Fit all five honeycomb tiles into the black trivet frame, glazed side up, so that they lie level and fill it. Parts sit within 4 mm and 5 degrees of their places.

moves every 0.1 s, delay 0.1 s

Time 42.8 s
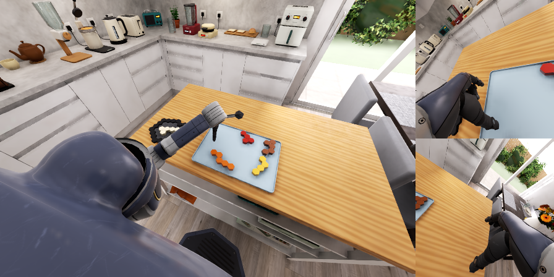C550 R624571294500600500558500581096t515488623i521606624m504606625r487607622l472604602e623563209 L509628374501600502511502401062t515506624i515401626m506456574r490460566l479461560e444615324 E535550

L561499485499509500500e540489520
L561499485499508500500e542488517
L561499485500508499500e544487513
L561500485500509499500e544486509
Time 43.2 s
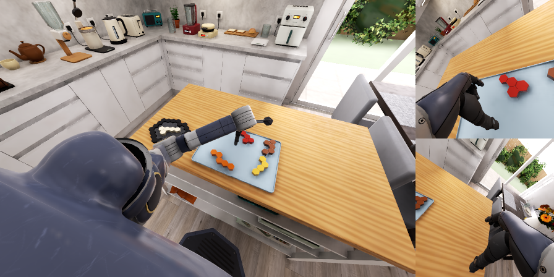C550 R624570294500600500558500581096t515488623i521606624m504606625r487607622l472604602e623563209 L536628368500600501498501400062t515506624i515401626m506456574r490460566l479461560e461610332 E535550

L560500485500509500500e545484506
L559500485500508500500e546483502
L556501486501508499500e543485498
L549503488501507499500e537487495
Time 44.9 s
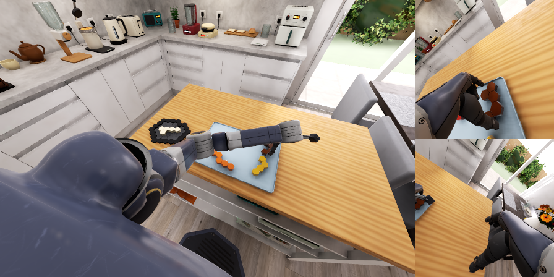C550 R624571293500600500558500581096t515488623i521606624m504606625r487607622l472604602e623563209 L576635358500600501478501402062t515506624i515401626m506456574r490460566l479461560e492601332 E535550

L498505500
hold
L499501499
hold
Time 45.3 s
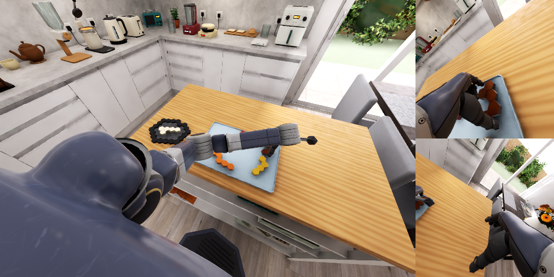C550 R624571293500600500558500581096t515488623i521606624m504606625r487607622l472604602e623563209 L576638358500600501478501402062t515506624i515401626m506456574r490460566l479461560e492602331 E535550

hold
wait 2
L498499500
L497499501
hold
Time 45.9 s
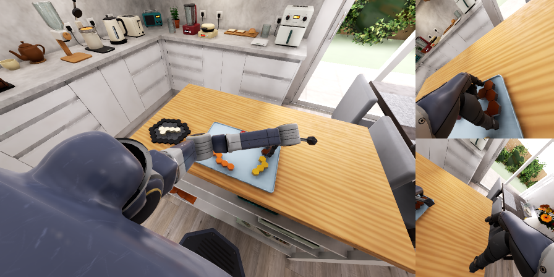C550 R624571293500600500558500581096t515488623i521606624m504606625r487607622l472604602e623563209 L576638358500600501478501403062t515506624i515401626m506456574r490460566l479461560e492602331 E535550

L498500500
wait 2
L499499499t500496500i500504500
L499499498t500495500
Li500504500
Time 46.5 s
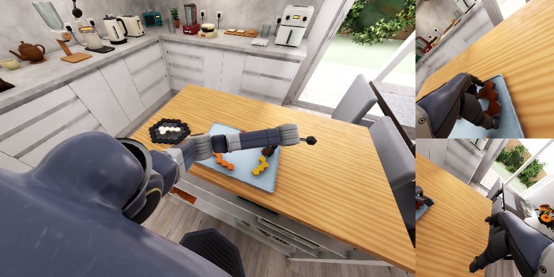C550 R624571293500600500558500581096t515488623i521606624m504606625r487607622l472604602e623563209 L576639358500600501478501402059t515503625i515403626m506456574r490460566l479461560e491602331 E535550

L499499499t500496500i500503500
Lt500495500i500504500
hold
Lt500496500i500503500
Lt500499500i499500500
Lt500493500i500507500m500500499r500500499l500500499
L499498500t500486500i500514500m500500497r500500497l500500497
L499490500t500482500i501518500
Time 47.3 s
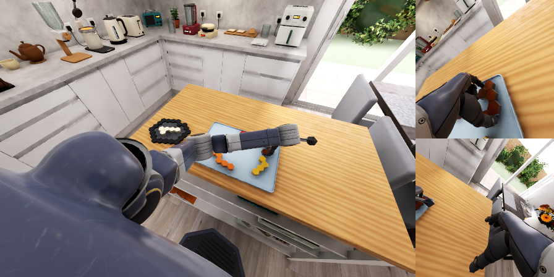C550 R624571293500600500558500581096t515488623i521606624m504606625r487607622l472604602e623563209 L576638358500600501478501402050t516497624i515408626m506456574r490460566l479461559e492602331 E535550

L496481500500501500500m500500497r500500497
L484475501500505500500t501480499i501518500m500500497r500500497l501499498e487494511
L469472504500510500500t501481499m500500497l501499498
L453480508500513500500m500500497r500500497l501499498
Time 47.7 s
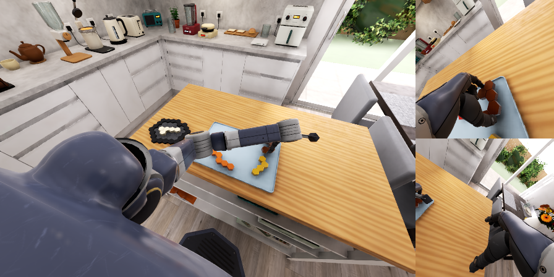C550 R624571293500600500558500581096t515488623i521606624m504606625r487607622l472604602e623563209 L573632358500600501475501403047t515495625i515410625m506456570r490460562l479460556e489601333 E535550

L443490509500515500500i501519500m500500497r500499497l500500498
L439497510500516500500e436517496
L439499509500516500500m500500497r500499498l500500498e437515489
L439500509499516500500e440514482
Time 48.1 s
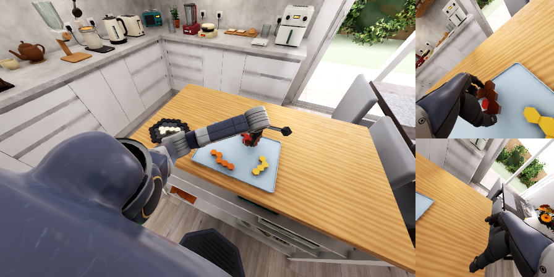C550 R624570293500600500558500581096t515488623i521606624m504606625r487607622l472604602e623563209 L551626362501600501454501411047t515495625i515410626m506456566r490459559l479460554e466606335 E535550

L439500509499516500500e444513477
L439500510500516500500t500482499m500499498r499499499l500499498e448510474
L439500510500516500500e454506472
L439499510500516500500e459503472
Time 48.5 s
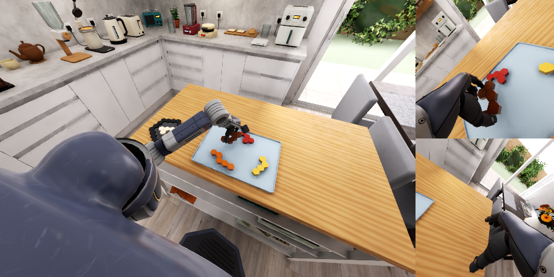C550 R624570294500600500558500581096t515488623i521606624m504606625r487607622l472604602e623563209 L525627366501600501434501425047t515495625i515410626m506456564r490459557l479459552e441612325 E535550

L439499509500516500500r500499499e465500473
L438500509500516501500
L439500509500516501500
L439500509499516501500
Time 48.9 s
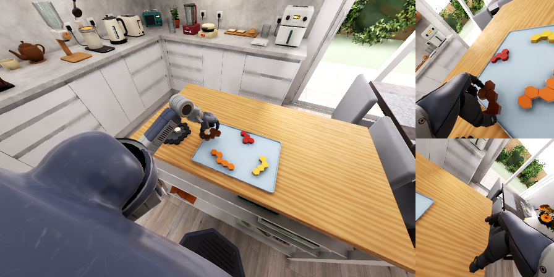C550 R624570294500600500558500581096t515488623i521606624m504606625r487607622l472604602e623563209 L496627371502600500417502445048t515495625i515410626m506455563r490458556l478459551e423613310 E535550

L439500509499516500500
L440500509500516500500e481486494
L440500509500516500500e482483499
L440500509500516501500e484482503
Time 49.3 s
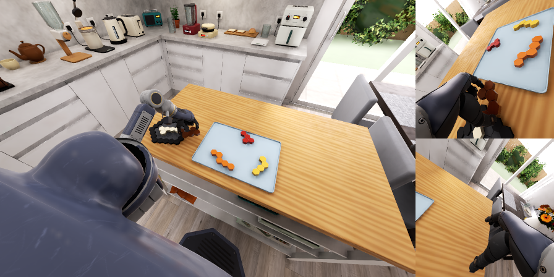C550 R624571294500600500558500581096t515488623i521606624m504606625r487607622l472604602e624563209 L473627375502600499407501463048t515495624i515410626m506455563r490458556l478459551e416610307 E535550

L442501509500516500500e487481507
L450504507500514500500e490482508
L459507506500511501500
L473509503500508501500
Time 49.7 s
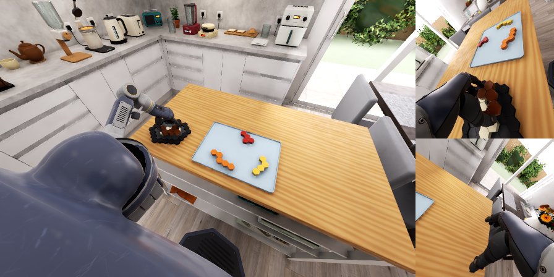C550 R624570294500600500558500581096t515488623i521606624m504606625r487607622l472604602e624563209 L449628379502600499401502485048t515495624i515410626m506455563r490458556l478459551e410602308 E535550

L486510501
L494506500500502501500
hold
L501499499
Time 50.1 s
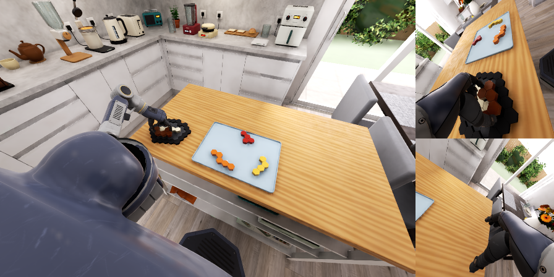C550 R624570294500600500558500581096t515488623i521606624m504606625r487607622l472604602e624563209 L440632381502600498400501493048t515495624i515410626m506455563r490458556l478459551e410600310 E535550

hold
hold
hold
hold
L501499498
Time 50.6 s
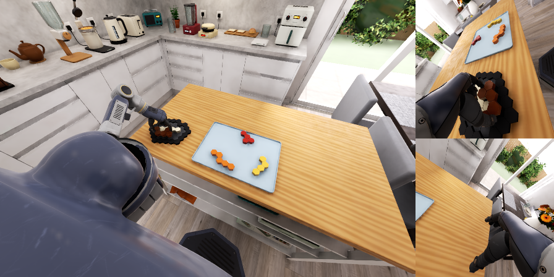C550 R624570294500600500558500581096t515488623i521606624m504606625r487607622l472604602e624563209 L441633381501600498400501493048t515495624i515410626m506455563r490458556l478459551e410600310 E535550

hold
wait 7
L499499499500499500500
L498500500500498500500
L498500500500498500500
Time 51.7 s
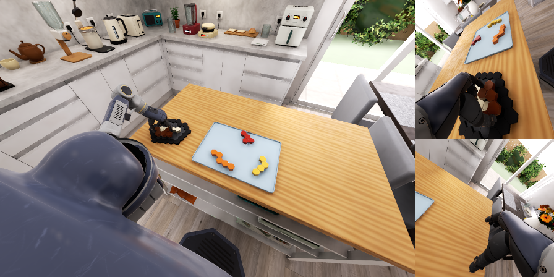C550 R624570294500600500558500581096t515488623i521606624m504606625r487607622l472604602e624563209 L441633381501600498400501493048t515495624i515410626m506455563r490458556l478459551e410600310 E535550

hold
hold
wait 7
L499500499499500500500
L499501498
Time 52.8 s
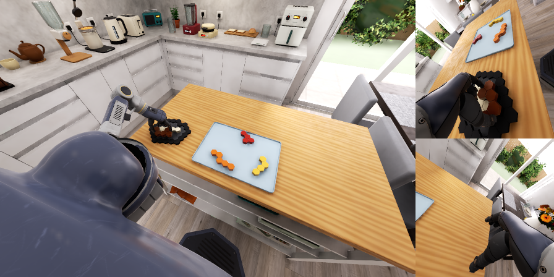C550 R624570294500600500558500581096t515488623i521606624m504606625r487607622l472604602e624563209 L440633381501600498400501491048t515495624i515410626m506455563r490458556l478459551e410600310 E535550

L500503498
L500504499
L500505500
L499505501
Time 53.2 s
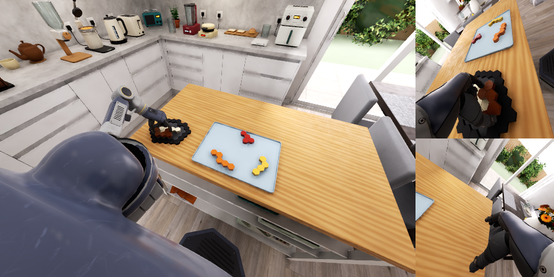C550 R624570294500600500558500581096t515488623i521606624m504606625r487607622l472604602e624563209 L440634381501600497400501491048t515495624i515410626m506455563r490458556l478459551e410601310 E535550

L499505500
L500504500
L500504499
L499503498
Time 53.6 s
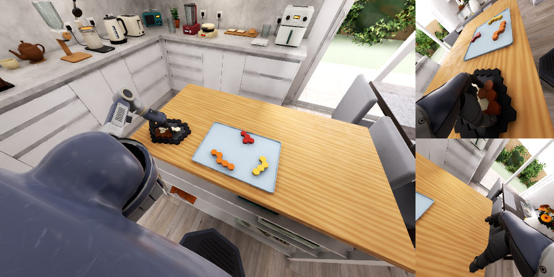C550 R624570294500600500558500581096t515488623i521606624m504606625r487607622l472604602e624563209 L440637381501600497400501491047t515495624i515410626m506455563r490458556l478459551e411601310 E535550

L499502498
hold
hold
hold
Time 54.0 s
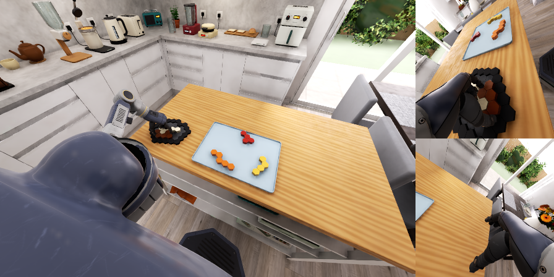C550 R624570294500600500558500581096t515488623i521606624m504606625r487607622l472604602e624563209 L440638381501600497400501491048t515495624i515410626m506455563r490458556l478459551e411602310 E535550

hold
Lt501489500i500512500
L500498499t500498500i500502500
Lt500501500i500499500
L500496499t500503500i500498500
L500488499t500503500i500497500
L504480497500499500500t500507500i500494500m500500502r500501501l500501501
L519478491500497500500t500514499i500489499m500501506r500503503l501503503e497499496
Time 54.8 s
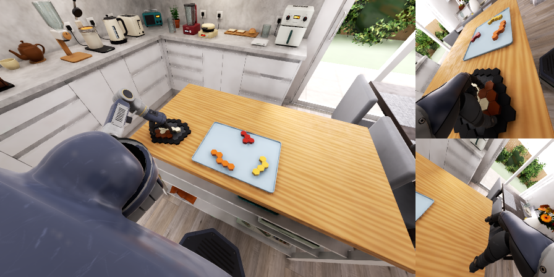C550 R624570294500600500558500581096t515488623i521606624m504606625r487607622l472604602e624563209 L440636381501600497400501491052t515498624i515407625m506455563r490458556l478459551e411601310 E535550

L534479484500495500500i500490499m500502507r500502506l500502505e500507491
L547486478500494500500m500501507e505515488
L554493475501493499500m500500506l500500503e509520488
L556497475501493499500r500500502l500499503e512520490
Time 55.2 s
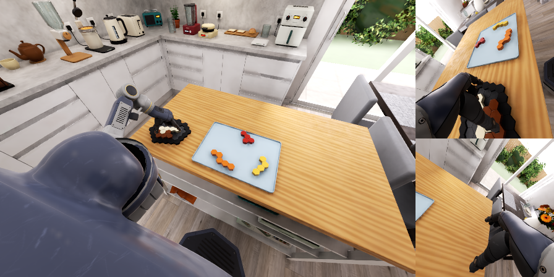C550 R624570294500600500558500581096t515488623i521606624m504606625r487607622l472604602e624563209 L453628375501600497401500484070t515511623i515395624m506457570r490460561l478461555e411604307 E535550

L555499475500493500500r500500502e514518494
L556500475500493500500r500500502l501500502e516516497
L556500475500493499500r500500502e516515500
L555500475500494499500r500500502l501500501e517513504
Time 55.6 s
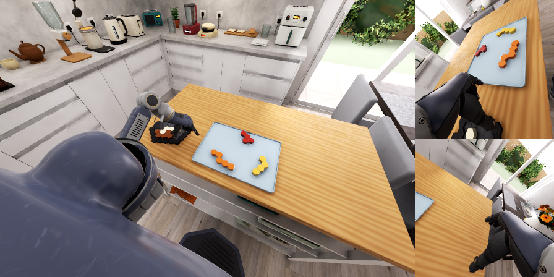C550 R624570294500600500558500581096t515488623i521606624m504606625r487607622l472604602e624563209 L477628365501600498403500474070t515512623i515396624m506457574r490460564l478460558e417612303 E535550

L555500474500494500500r500500502l500500501e518511508
L556499474501493500500e520508512
L556499475501493500500
L555500475500493499500
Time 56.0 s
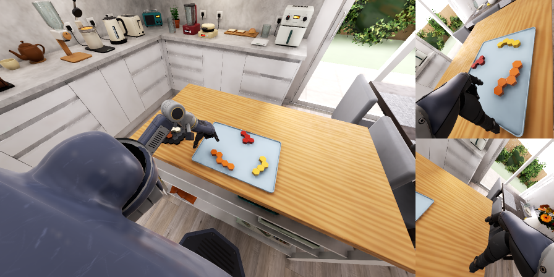C550 R624570294500600500558500581096t515488623i521606624m504606625r487607622l472604602e623563209 L505628353501600499407500463070t515512623i515396624m506457574r490460566l478461559e427617309 E535550

L555500475500493499500
L555500475500493500500
L555500475501493500500e539496529
L555500475501493500500e543494528
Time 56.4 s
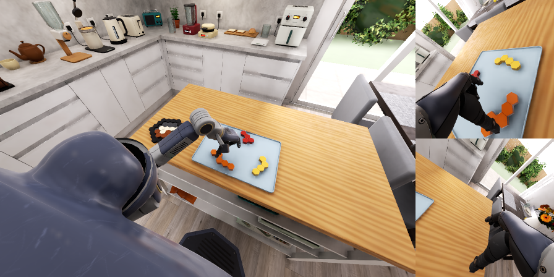C550 R624570294500600500558500581096t515488623i521606624m504606625r487607622l472604602e623563209 L526628343501600499411500455070t515512623i515396624m506457574r490460566l478461559e438618317 E535550

L554500475500493499500e549493524
L550501477500493499500e548493518
L543503480501494499500e543493512
L530507486501496499500
